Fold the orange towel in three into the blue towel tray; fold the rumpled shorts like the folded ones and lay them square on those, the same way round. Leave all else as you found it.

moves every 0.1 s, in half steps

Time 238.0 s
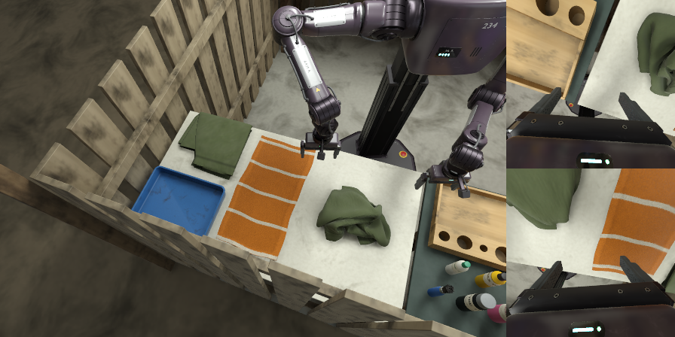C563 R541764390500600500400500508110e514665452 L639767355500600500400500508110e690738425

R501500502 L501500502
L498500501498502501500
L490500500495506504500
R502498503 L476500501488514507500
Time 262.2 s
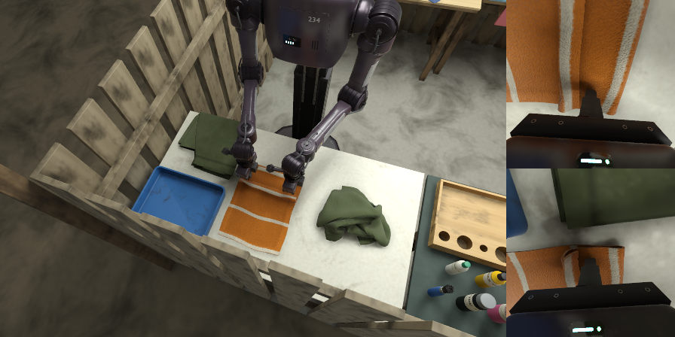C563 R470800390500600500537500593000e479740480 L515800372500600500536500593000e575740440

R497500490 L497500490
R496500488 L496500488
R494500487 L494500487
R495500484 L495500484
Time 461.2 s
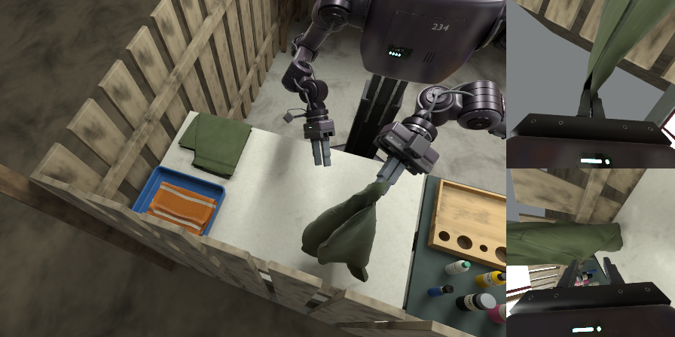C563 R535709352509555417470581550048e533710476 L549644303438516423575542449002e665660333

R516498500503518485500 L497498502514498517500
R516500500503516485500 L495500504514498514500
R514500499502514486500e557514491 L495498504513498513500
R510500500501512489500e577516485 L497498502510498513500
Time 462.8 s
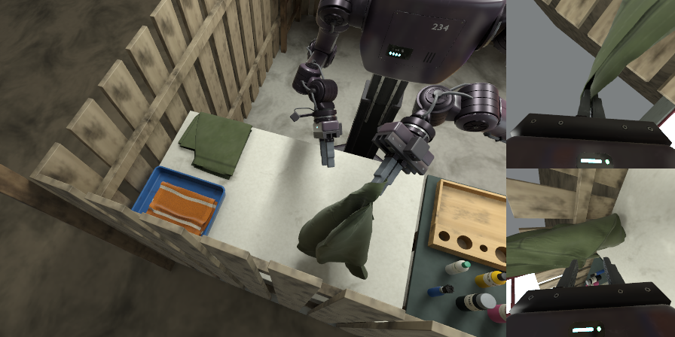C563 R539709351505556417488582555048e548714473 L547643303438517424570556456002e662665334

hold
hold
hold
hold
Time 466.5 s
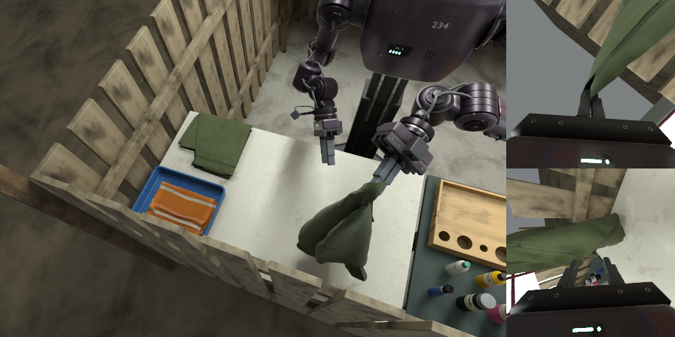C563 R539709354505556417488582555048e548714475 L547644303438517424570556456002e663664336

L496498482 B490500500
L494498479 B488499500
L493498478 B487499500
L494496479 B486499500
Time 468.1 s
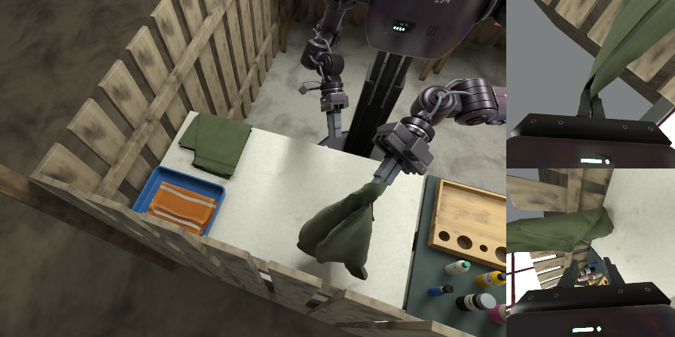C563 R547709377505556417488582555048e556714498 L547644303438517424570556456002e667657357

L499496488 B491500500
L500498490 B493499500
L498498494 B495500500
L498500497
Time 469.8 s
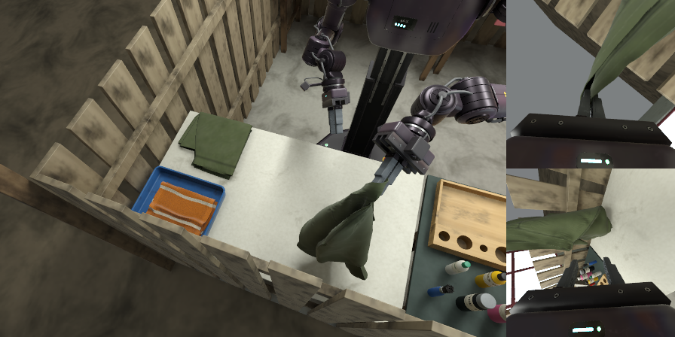C563 R549709379504556417489582555048e557714501 L548644303439517423571556456002e667657360

R509496488500504500500 L507494502495490497500
R509496485500506500500 L507496502493490495500
R510494484499506498500 L507496502493488495500
R510494484499506498500 L508494501493486495500
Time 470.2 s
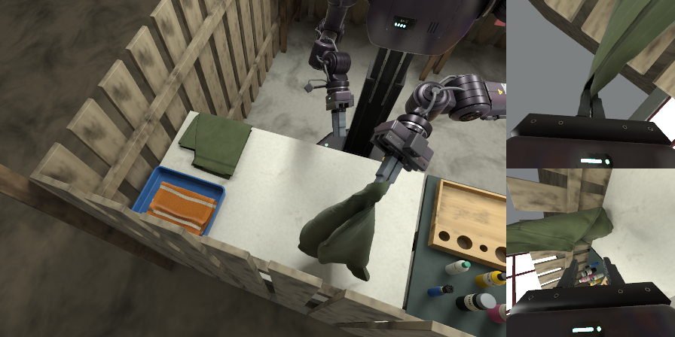C563 R550708376501556417491582556048e559714499 L549643303446516418576551460002e665655360

R510494484500506500500 L509494498492484493500
R511494481500506500500 L509494498492484493500
R512492480499506498500e456500489 L510494500494484492500
R512494480499506498500e444500483 L510494500493484491500
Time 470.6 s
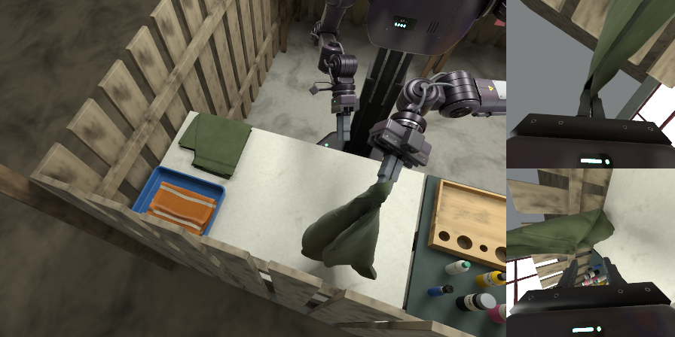C563 R553707371498556417494583556048e552715497 L551642302456514411583545466002e662652360

R512494480500508500500e426498474 L510494500493482491500
R512494480500508500500e416494462 L510492500493482491500
R511494479499508498500e416488452 L510494500493482491500
R513492477499508498500e421484442 L512494499493480491500
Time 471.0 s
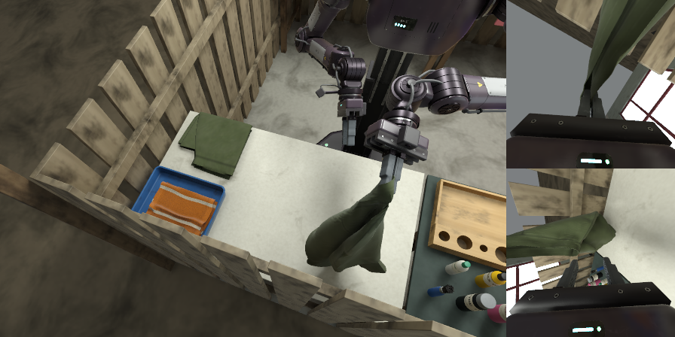C563 R555705366494556417498583556048e535713490 L553641301469512405590537476002e658649360

R514492479500508500500e428480434 L512494499493480488500
R513494477500508500500 L512494499493480488500
R514492476499508498500 L512494499494480489500
R515492478499508498500 L511494501496482488500
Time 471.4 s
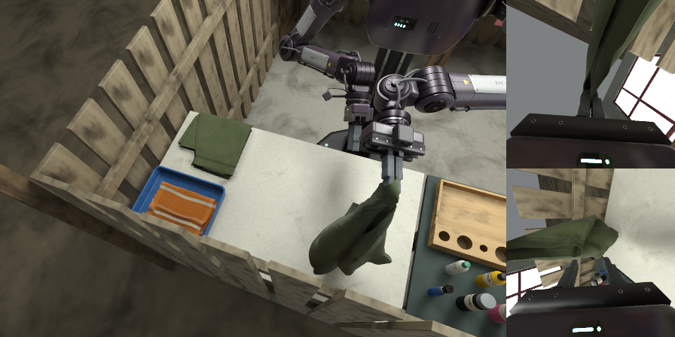C563 R558704360489556418502583556048e520708475 L555640300485509402595528488002e651646360

R514494479500508500500 L511494501496482488500
R515492478500508500500 L512492499496482488500
R515492478499506498500 L512494499496482488500
R515494480499506498500 L512494499497482490500
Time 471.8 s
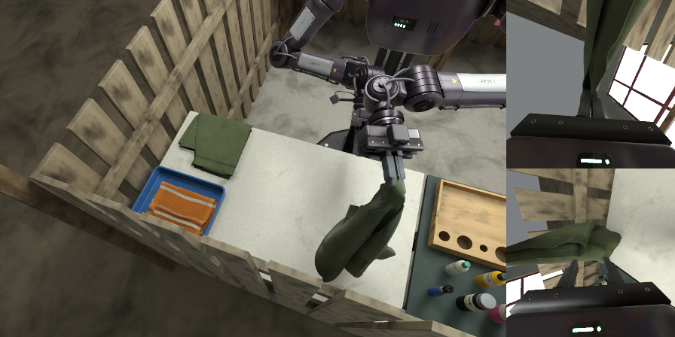C563 R560702355484556419506583556048e513701460 L557639299499507400598518501002e646645361

R516494482499506498500 L511494501497482490500
R512492483500506500500 L510494503497482490500
R512494483502506499500 L508496501497484490500
R512494483500506500500 L509494498498486491500
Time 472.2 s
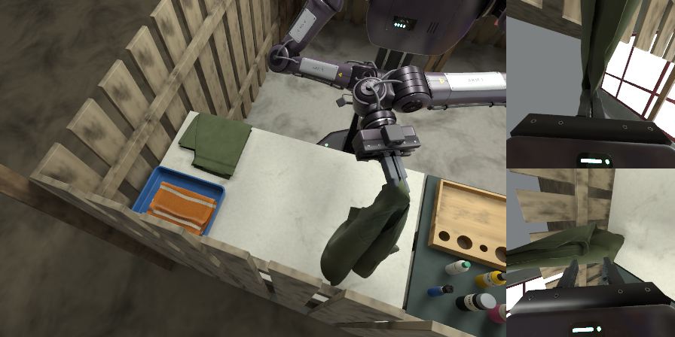C563 R562701350481556420509583556048e512697450 L558638299513505401599511513002e640644363

R512494486500506500500 L510494500498486491500
R510494487499504498500 L508494501498488491500
R510496490499504498500 L507496502499490493500
R509496493500504500500 L507496502501490494500
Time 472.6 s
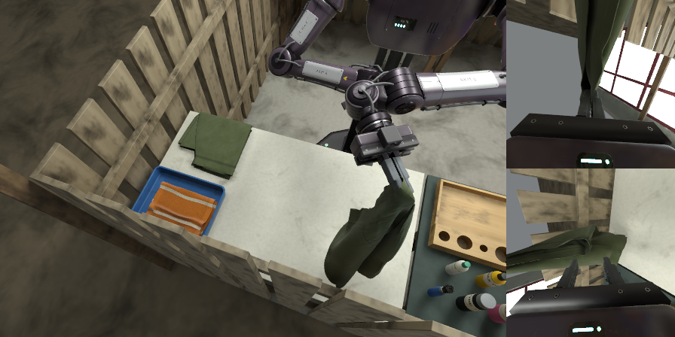C563 R564700347478556420512583555048e512694444 L560637298522504402597505522002e636643365

hold
R503500500 L502498503499498498500
hold
hold
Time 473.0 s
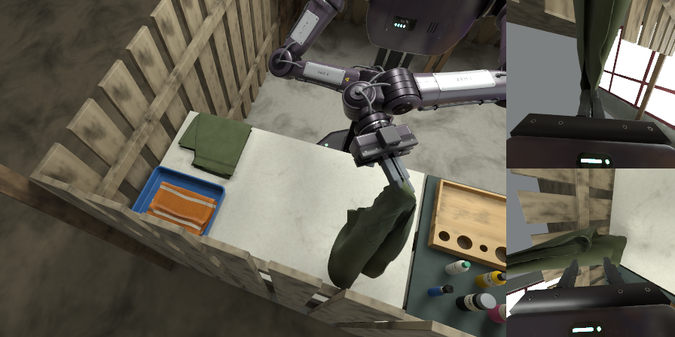C563 R565700346477556420512583555048e512693442 L560637298525503403597503525002e634642365

hold
hold
L503500500
L504500499
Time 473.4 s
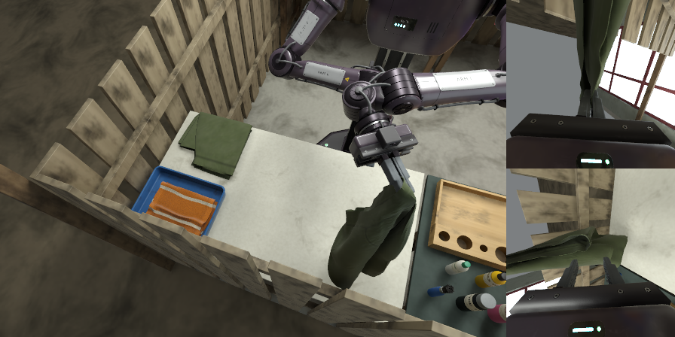C563 R565700346477556420512583555048e512693442 L560637298524503403597503525002e634642365

hold
hold
hold
hold
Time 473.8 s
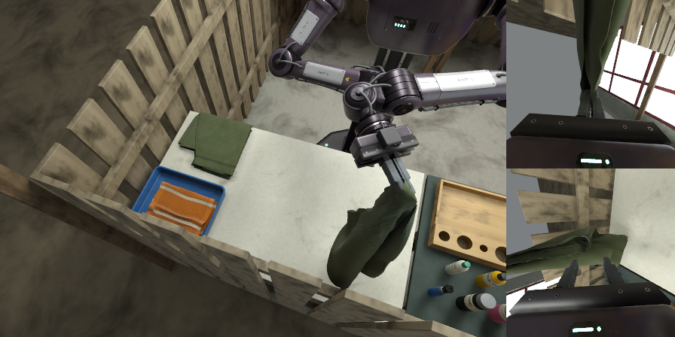C563 R565700346477556420512583555048e512693442 L560637298524503403597503525002e635642365

hold
hold
hold
hold
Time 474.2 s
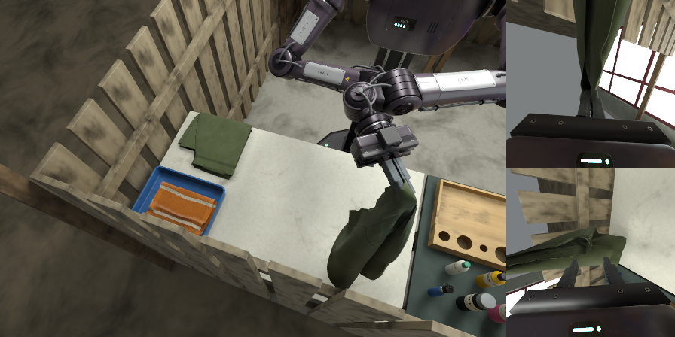C563 R565700346477556420512583555048e512693442 L560637298524503403597503525002e635642365

hold
hold
hold
hold
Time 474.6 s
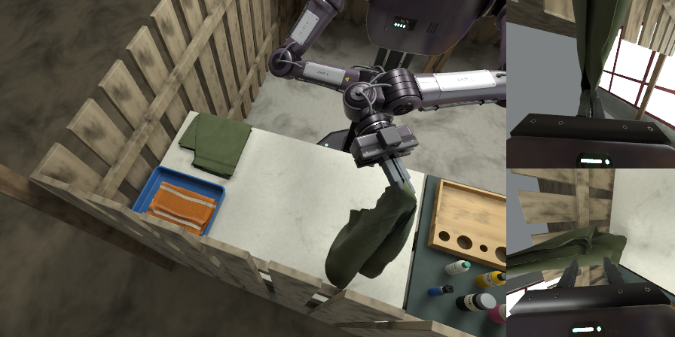C563 R565700346477556420512583555048e512693442 L560637298524503403597503525002e635642365

hold
hold
hold
hold
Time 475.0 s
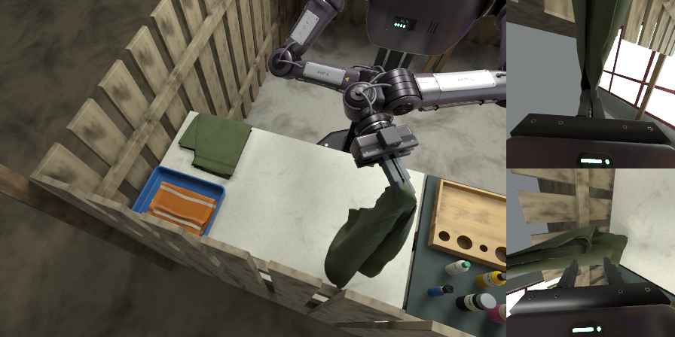C563 R565700346477556420512583555048e512693442 L560637298524503403597503525002e635642365

hold
hold
hold
hold
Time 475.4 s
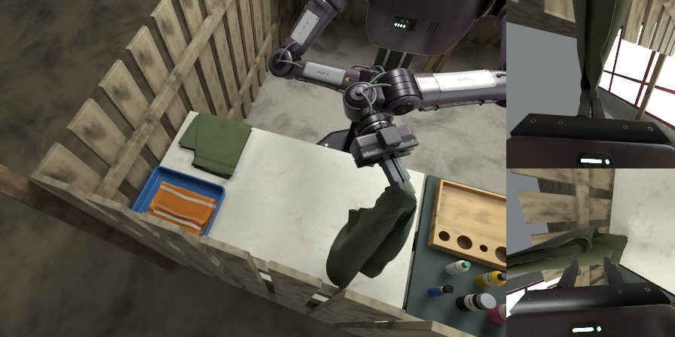C563 R565700346477556420512583555048e512693442 L560637298524503403597503525002e635642365

hold
hold
hold
hold
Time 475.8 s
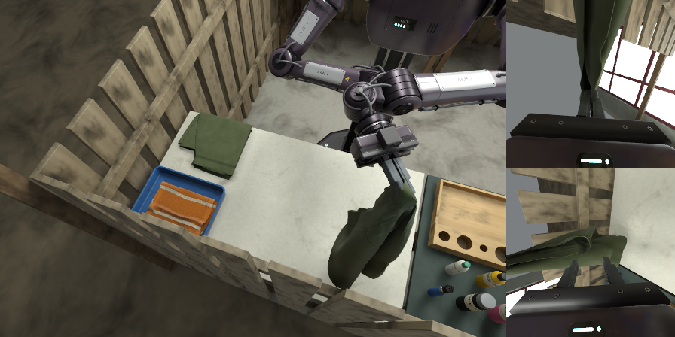C563 R565700346477556420512583555048e512693442 L560637298524503403597503525002e635642365

hold
hold
hold
hold
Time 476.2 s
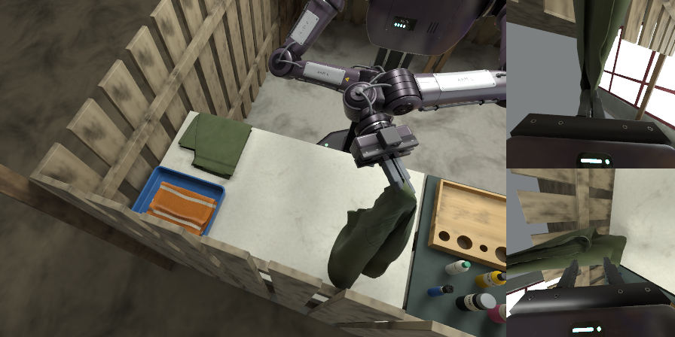C563 R565700346477556420512583555048e512693442 L560637298524503403597503525002e635642365

hold
hold
hold
hold
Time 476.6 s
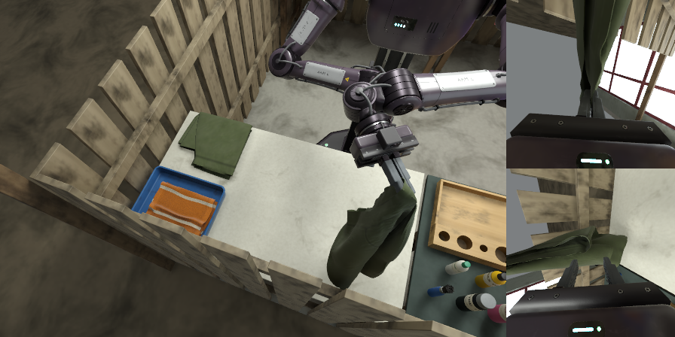C563 R565700346477556420512583555048e512693442 L560637298524503403597503525002e635642365

hold
hold
hold
hold
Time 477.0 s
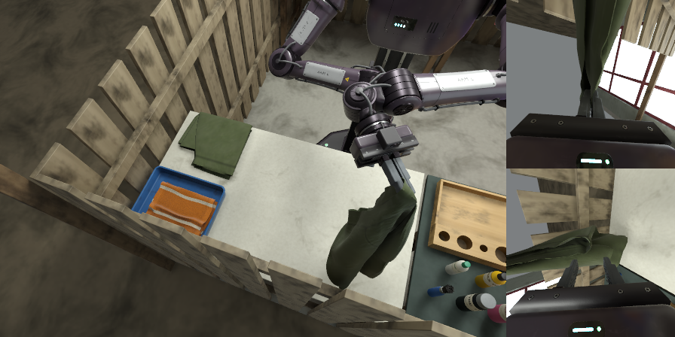C563 R565700346477556420512583555048e512693442 L560637298524503403597503525002e635642365

hold
hold
hold
hold
hold
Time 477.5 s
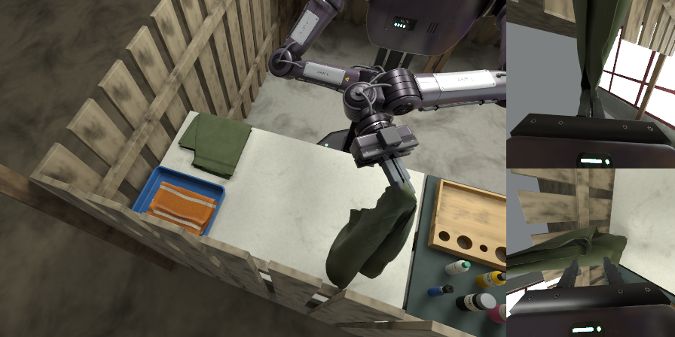C563 R565700346477556420512583555048e512693442 L560637298524503403597503525002e635642365

R502504496
R501510489500502500500
R500514484
R501514482500502500497
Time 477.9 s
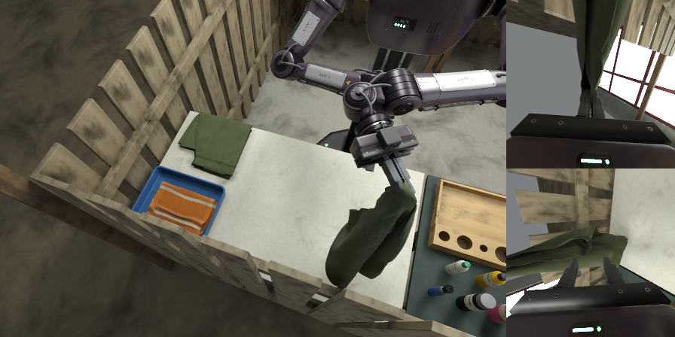C563 R564702343477556421513583555048e514695442 L560637298524503403597503525002e635642365

R501516479500504500500
R500516477
R499518476500504500500
R501518476
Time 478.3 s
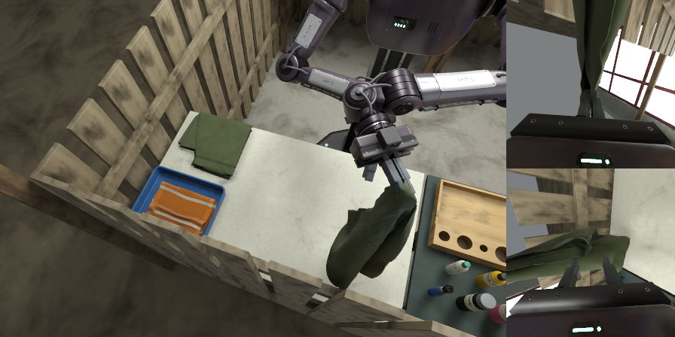C563 R564706337474557422514582555045e518697440 L560637298524503403597503525002e635642365

R500518474500502500500
R500520474500504500500
R499518476500504500500
R500516477500502500497
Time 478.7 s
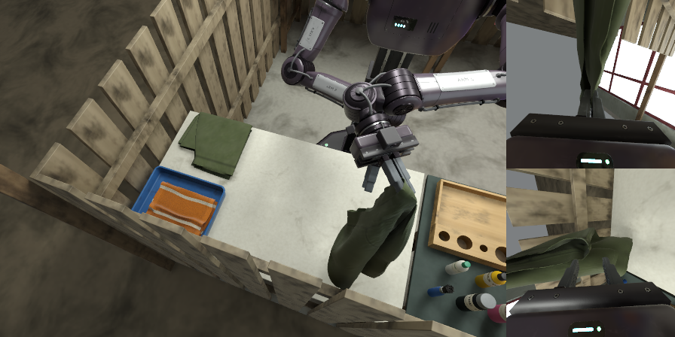C563 R564710331472557423516582555045e523699438 L560637298524503403597503525002e635642365

R500516480500502500497
R501514482500504500500
R500512484
R500510487
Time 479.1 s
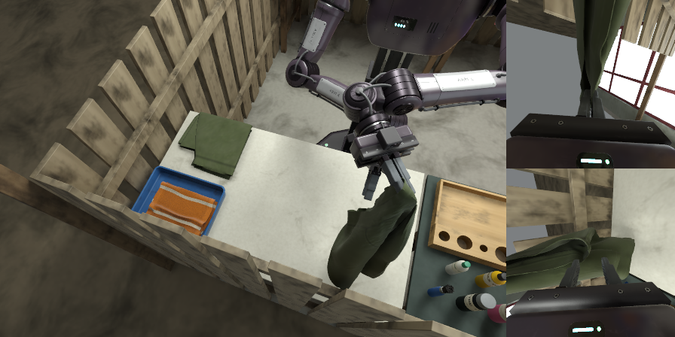C563 R563713326471557423517582555042e526700436 L560637298524503403597503525002e635642365

R501506494
R503500500500500500500
hold
hold
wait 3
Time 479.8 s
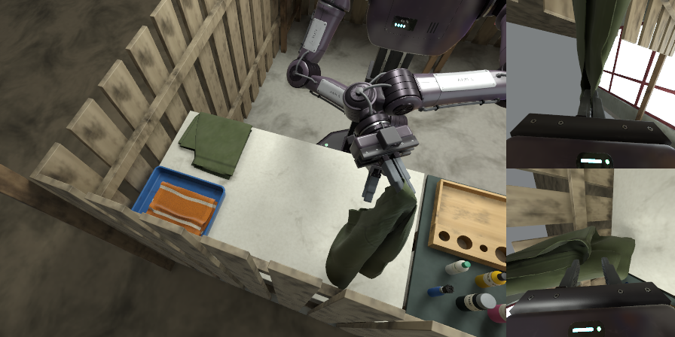C563 R563714326471557423517582555042e527700436 L560637298524503403597503525002e635642365

R502500503500502500500
R501500502502508499500
R503500500502514496500
R502500499502518496500
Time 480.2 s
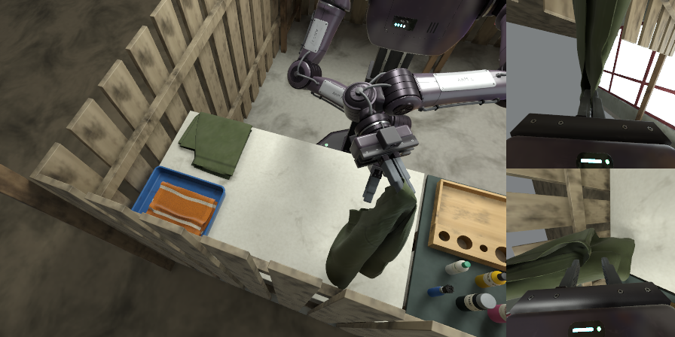C563 R563714325466559426523581554042e528698433 L560637298524503403597503525002e635642365

R502502499502518499500
R502500499502516499500
R502500499502514496500
R500500497502512496500
